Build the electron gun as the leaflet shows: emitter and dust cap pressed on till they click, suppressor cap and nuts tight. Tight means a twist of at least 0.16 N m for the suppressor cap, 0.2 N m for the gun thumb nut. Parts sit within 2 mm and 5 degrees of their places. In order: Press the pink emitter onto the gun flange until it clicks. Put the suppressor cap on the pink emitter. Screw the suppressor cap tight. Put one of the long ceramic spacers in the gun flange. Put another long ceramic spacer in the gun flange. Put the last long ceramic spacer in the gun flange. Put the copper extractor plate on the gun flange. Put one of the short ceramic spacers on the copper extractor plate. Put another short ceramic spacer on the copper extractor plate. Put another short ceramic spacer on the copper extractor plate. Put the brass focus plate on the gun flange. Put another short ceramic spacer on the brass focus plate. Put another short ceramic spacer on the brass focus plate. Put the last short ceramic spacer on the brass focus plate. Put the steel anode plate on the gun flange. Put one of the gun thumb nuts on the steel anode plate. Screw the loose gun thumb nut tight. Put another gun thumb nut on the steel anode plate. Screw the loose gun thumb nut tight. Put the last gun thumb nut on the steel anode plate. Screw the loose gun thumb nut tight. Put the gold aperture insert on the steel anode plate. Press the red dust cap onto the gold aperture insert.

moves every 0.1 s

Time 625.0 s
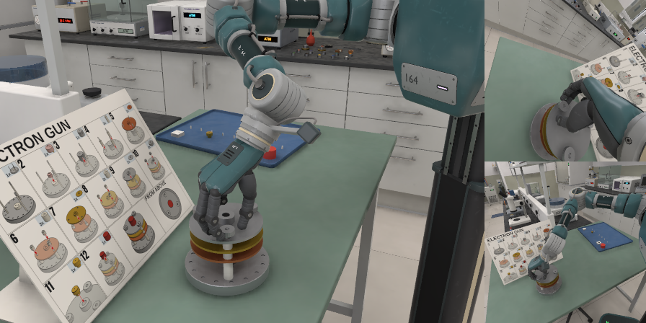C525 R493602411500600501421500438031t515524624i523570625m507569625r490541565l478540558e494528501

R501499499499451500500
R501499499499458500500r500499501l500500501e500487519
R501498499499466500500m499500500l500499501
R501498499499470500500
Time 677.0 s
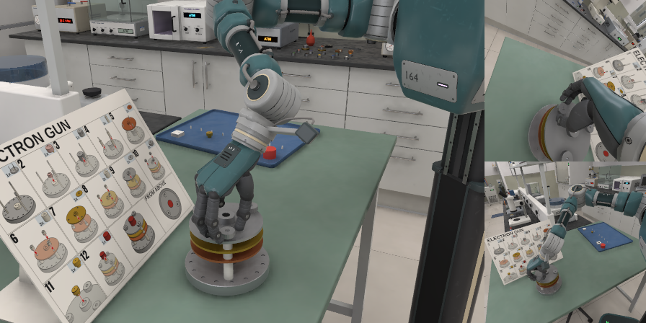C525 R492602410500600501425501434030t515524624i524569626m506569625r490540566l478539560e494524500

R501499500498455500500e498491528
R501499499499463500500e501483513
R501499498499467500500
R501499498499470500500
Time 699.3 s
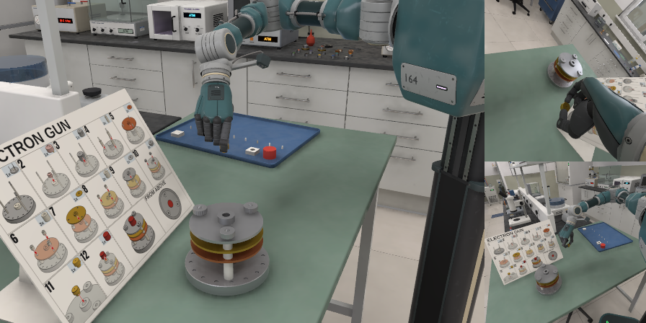C525 R490596473500600500499500400007t518531606i518561608m506545563r490543556l478541551e520536573

R504499446500503501500e467500463
R503499446499503500500e469500460
R503499446499503500500e472501459
R504499447499504500500e474498455
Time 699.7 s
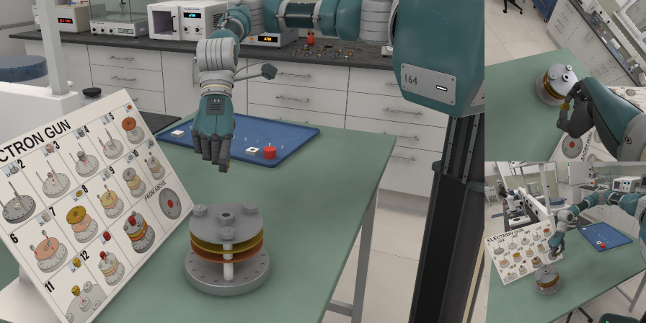C525 R490596449500600500494500400007t518531606i518561608m506545563r490543556l478541551e505536555

R504499447499504500500
R503499447500503501500
R503502452500503501500
R503504461
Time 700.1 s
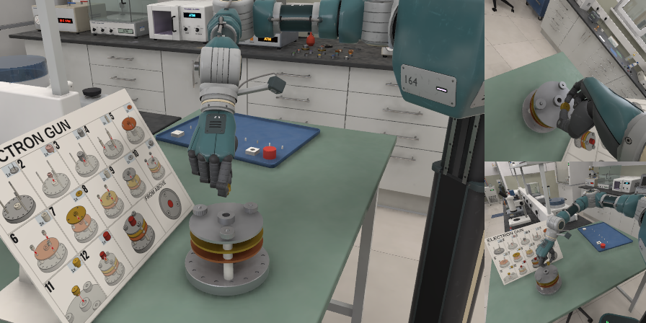C525 R491596427500600501489501401007t518531606i518561608m506545563r490543556l478541551e496535534

R503508476499502500500
R502510490t499504498i502493496
R501507498t498503498
Rt499501499i501495498m500499501
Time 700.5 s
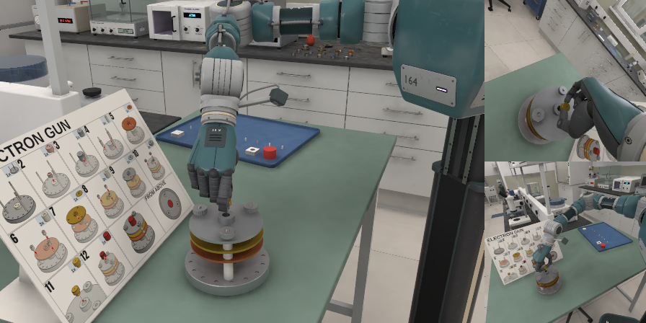C525 R491600423500600500488500401007t517531606i519561608m506545563r490543556l478541551e495538528

Rm500499502r500499501l501500501
Rm500499503r500499502l501499502
hold
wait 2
R501500500
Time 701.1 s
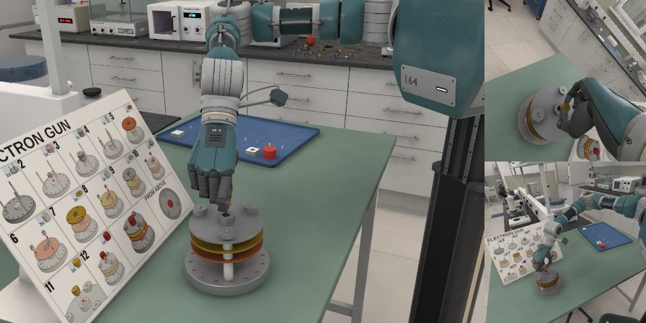C525 R491600423500600500488500401007t517531607i518561608m506544566r490542558l479540553e495538528

hold
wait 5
R502500500
R503502499
R503504498
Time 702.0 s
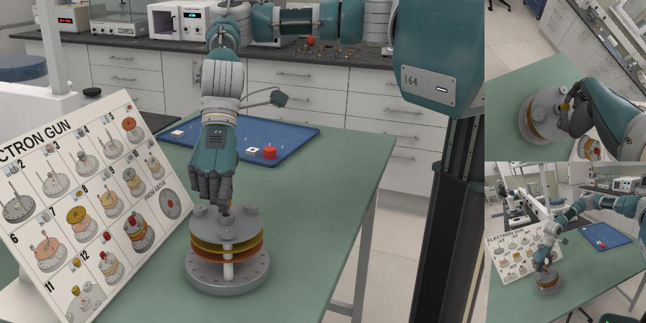C525 R491600423500600500488500401007t517531607i518561608m506544566r490542558l479540553e495538528

R503505498
R502505499
R501505500
R501505500
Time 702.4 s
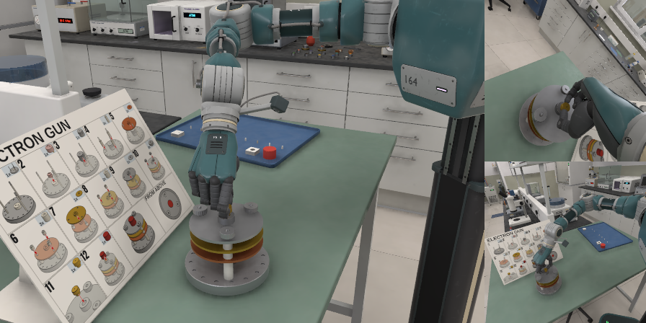C525 R491603423500600500488500401007t517531607i518561608m506544566r490542558l479540553e495539528

R502505500
R502505500
R502502500
hold
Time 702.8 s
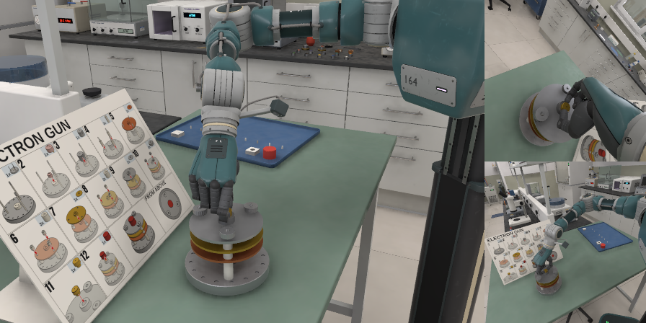C525 R491604423500600500488500401007t517531607i518561609m506544566r490542558l479540553e495540528

hold
Rt500501500i500498499
R502499500t499500500i500499500
Rt500499500i500501500
Rt500498500i500502500
Rt500497500i500503499
Rt500497500i500503500
Rt500495500i499506499m500499503r500500502l500500502
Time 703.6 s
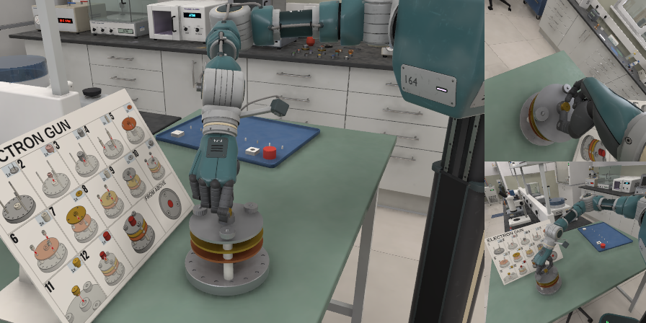C525 R491604423500600500488500401011t517528607i518564608m506544566r490542558l479540553e495540528

Rt500497500m500499505l500499504
Rm500500506
R501494499i500501500m500500505r500498504l500499504
R501482499r500498505l501499502e500490502
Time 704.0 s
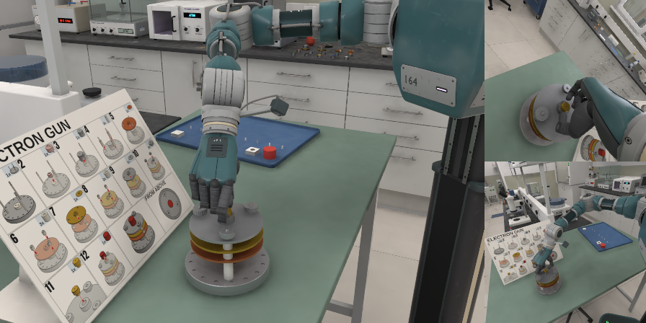C525 R491603423500600500488500401017t517525607i517569608m506544572r490542561l478539557e495540528

R502473500i500499500m500500502r500498503l501500502
R502473500r500500502
R502480500r500500502l500500501
R501489499
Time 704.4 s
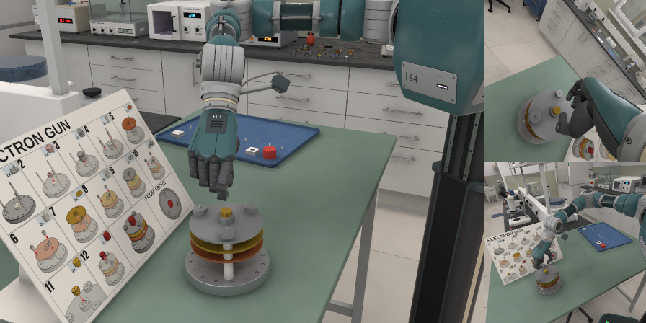C525 R491593423500600500488500401016t517525607i517568608m506543574r490540565l479539559e495535529

Rr500500501
hold
hold
Ri500501501
Rt501496506i500507508m499500508
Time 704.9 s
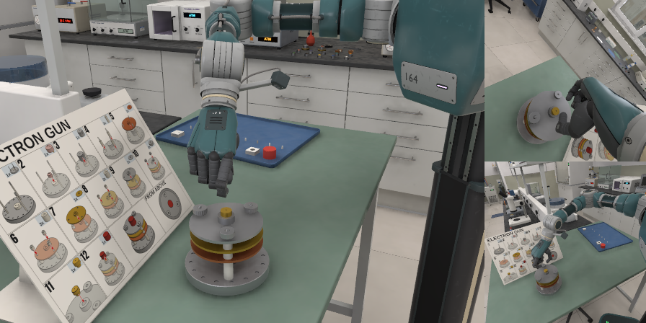C525 R491592423500600500488500401016t517525607i517569608m506543574r490540566l479539560e495534529

Rt501484515i501520516m499508528
Rt499471517i504530516m499535547
Rt499469510i506526508m501557541
Rt498478502i504514501m501548524
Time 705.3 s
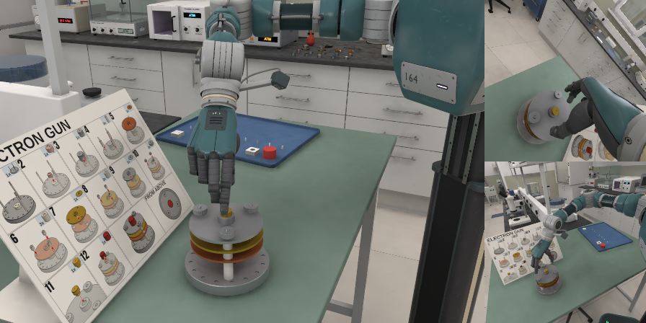C525 R491592423500600500488500401083t517495624i521601626m506584624r490540566l479539560e495534529

Ri503506498m500530504
Rt499495499m500514500
hold
hold
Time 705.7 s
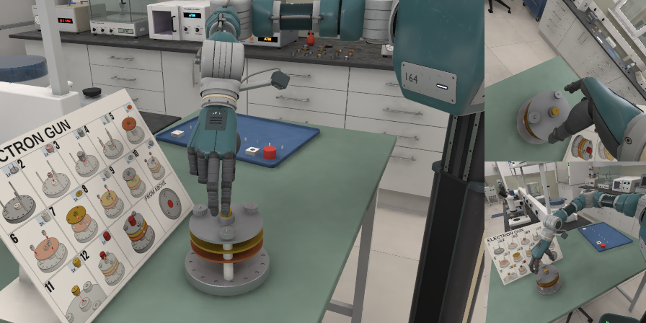C525 R491592423500600500488500401096t515487623i523602626m506605625r490540566l479539560e495534529

R503500506500499501500t500511502i501497500m500491500
R505500515500498501500t500512502i501491500m500488500
R508500529500496500500t500512501m500488500
R510499540500495500500t499511500m500489500e511498539
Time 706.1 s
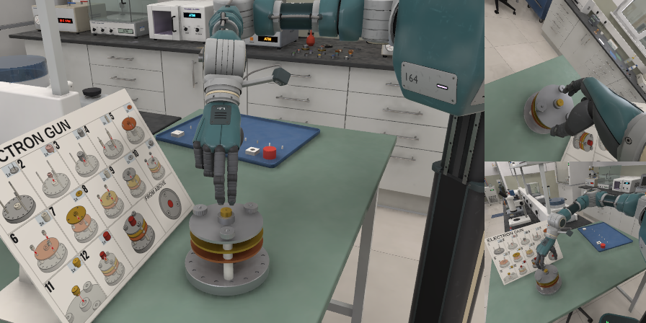C525 R493592432500600500492500400078t516500625i524592626m506593625r490540566l479539560e497535536

R511499547501495500500t499509500i500494499m500488500
R512499549501494500500t500511500i500490500m500488500
R513500550500493500500t500509500i500489500m500495500
R513501551500493500500t500502500i500496500m500496500
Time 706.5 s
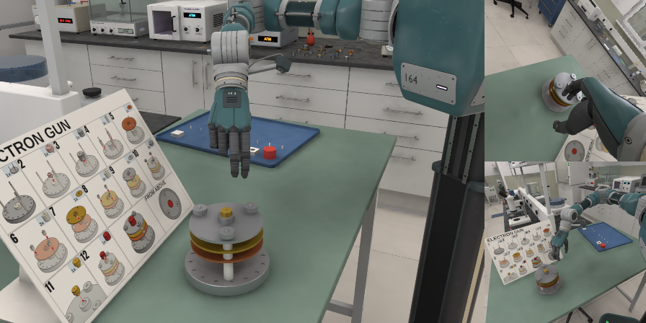C525 R498592454499600499502499400055t515512625i524582626m506582625r490540566l479539560e506534556

R512500551501494500500t500502500i500496500
R512500550501494500500t500499500i500499500m500499500
R512500550501494499500t500504499i500497499m500498499r500500499l500500499
R512500551501494499500t500501500i500498500m500499500r499500500l501500500
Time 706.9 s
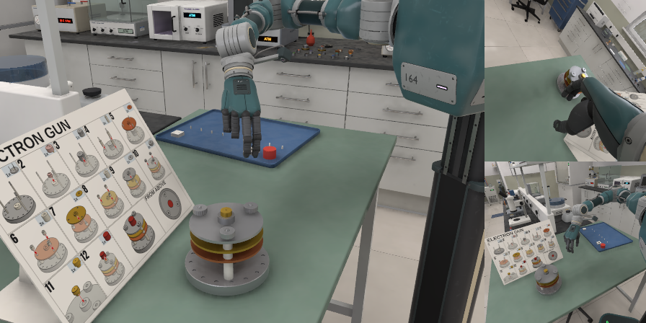C525 R503592476500600500511500401052t515513624i524580625m506580625r490540566l479539559e521535575

R512500551501494500500t500501500m500498500
R512500551501493500500t500501500m501500500l500500501
R512500551501493500500t500501500
R512500551501494500500m500501500r501500500e547500523
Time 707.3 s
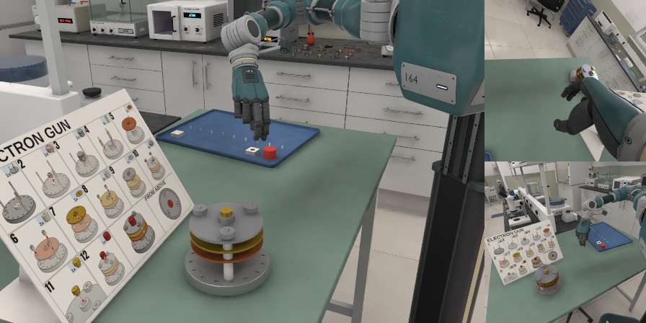C525 R508592499499600500520500402050t515514625i524579626m507579625r489540566l478539560e542534588

R512499551501494500500
R512499551501494499500
R512501551501493499500
R511503551501492500500
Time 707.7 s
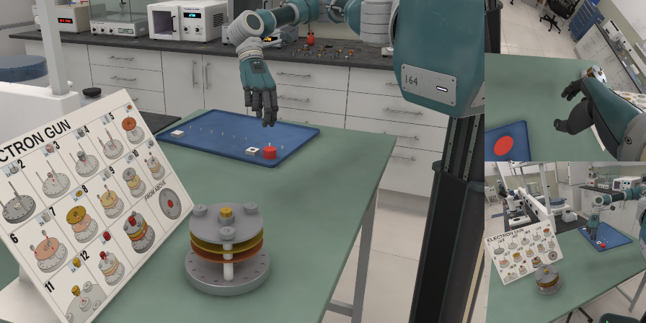C525 R513592521499600499530500405050t515514625i524579626m506580625r490540566l478539560e562533595

R511507550501491500500
R511513549501491499500
R510522545501494499500
R508531538
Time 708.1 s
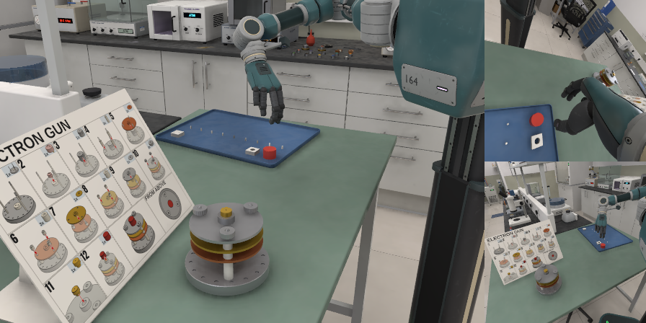C525 R518600542500600499540499408050t515514625i524579626m506580625r490540566l478539560e575532596

R505539525
R503542513
R501535504
R500524500
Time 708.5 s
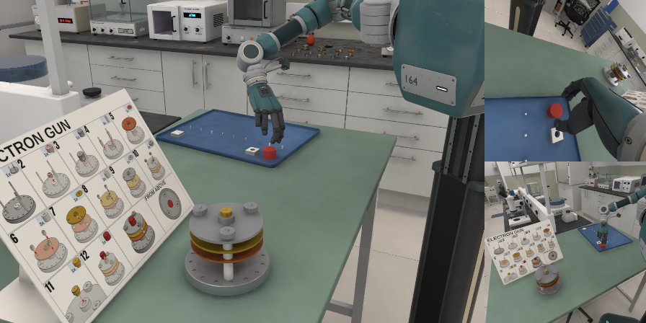C525 R519616547500600500540499408050t515514625i524579626m506580625r490540566l478539560e573531596

R500512499
Re507515500
hold
hold
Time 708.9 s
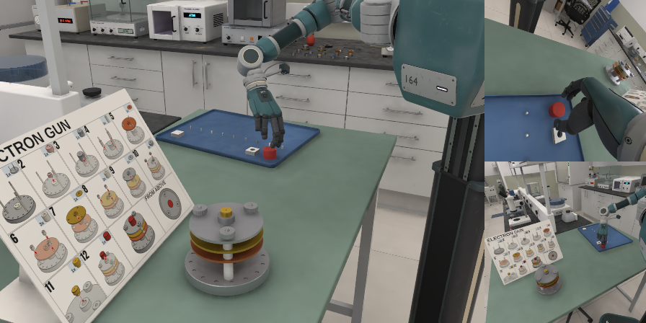C525 R519618547500600500540500408050t515514625i524579626m506580625r490540566l478539560e572532596

hold
hold
hold
R499500498
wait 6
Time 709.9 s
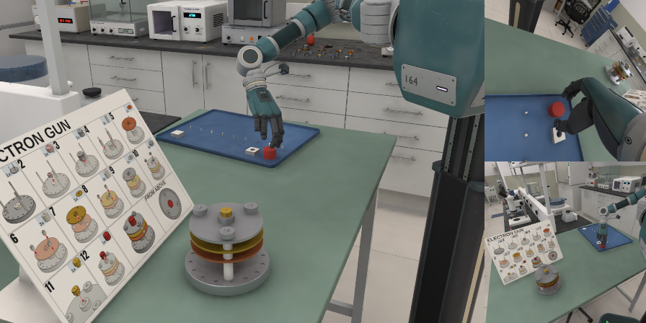C525 R519618547500600500540500408050t515514625i524579626m506580625r490540566l478539560e571533596

R501506499
R501513498
R501515498
R501513499
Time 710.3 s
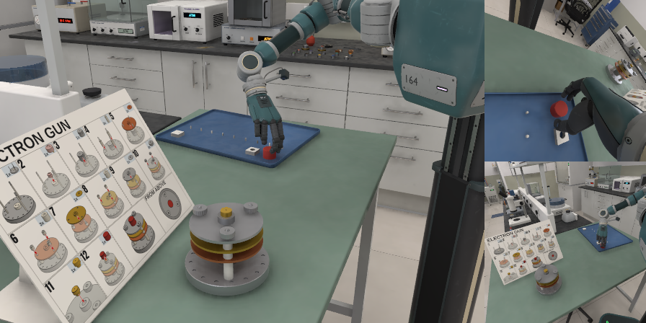C525 R519623547500600500540500408050t515514625i524579626m506580625r490540566l478539560e569533596

R502507499
hold
hold
hold
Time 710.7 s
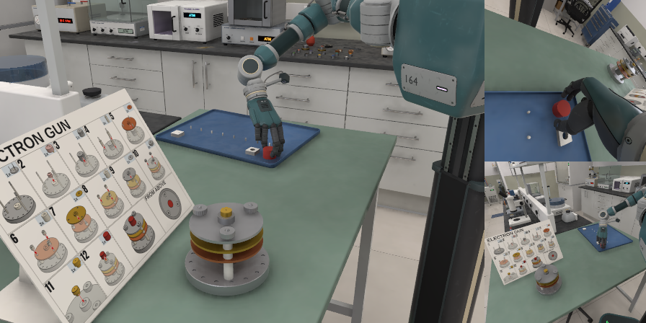C525 R519624547500600500540500408050t515514625i524579626m506580625r490540566l478539560e568533596

Rt500503500i500497500m500497500
Rt500505500i500495500m500495500
Ri500494500
Rt500505500i500494500m500495500
Rt500505500i500494500m500495500
